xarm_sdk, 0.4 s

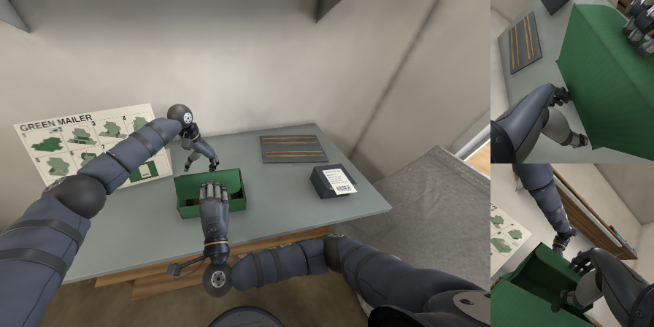R 463 45 975, 93 -1 -36, 36 0 93, 48, tips 15 15 124, 22 78 125, 3 77 124, -12 74 122, -28 75 110. L 618 85 929, -6 40 -91, -12 91 41, 80, tips 16 1 125, 20 -93 126, 4 -95 125, -12 -95 121, -28 -96 107. Base. Camera 130 -13 1425, 70 -11 -70, -16 -99 0
right.set_servo_cartesian([462.6, 45.3, 975.0, 111.4, 0.0, 89.6])
right.set_gripper_position(424)
right.move_thumb(15.3, 14.6, 124.3)
right.move_index(22.0, 77.6, 124.6)
right.move_middle(3.4, 77.5, 124.4)
right.move_ring(-12.4, 73.7, 121.8)
right.move_little(-28.3, 75.4, 110.0)
left.set_servo_cartesian([618.3, 85.0, 928.7, 156.1, -0.5, -171.9])
left.set_gripper_position(708)
left.move_thumb(15.5, 1.1, 124.6)
left.move_index(19.8, -93.3, 125.8)
left.move_middle(3.8, -94.5, 124.9)
left.move_ring(-12.0, -94.7, 121.3)
left.move_little(-27.7, -96.1, 106.5)
base.move(0.0, 0.0, 0.0)

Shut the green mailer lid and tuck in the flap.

right.set_servo_cartesian([457.2, 45.2, 956.7, 123.0, -0.1, 89.6])
right.set_gripper_position(579)
right.move_thumb(15.2, 9.5, 124.7)
right.move_index(20.6, 85.2, 124.9)
right.move_middle(5.4, 94.5, 122.4)
right.move_ring(-12.4, 84.7, 121.8)
right.move_little(-27.5, 87.0, 109.2)
left.set_servo_cartesian([607.6, 78.3, 934.0, 146.3, 3.3, -160.7])
left.set_gripper_position(709)
left.move_thumb(15.5, 0.8, 124.9)
left.move_index(23.4, -94.0, 125.7)
left.move_middle(3.7, -94.6, 124.9)
left.move_ring(-12.0, -94.9, 121.3)
left.move_little(-27.5, -97.0, 106.3)
base.move(-0.1, 0.0, 0.0)
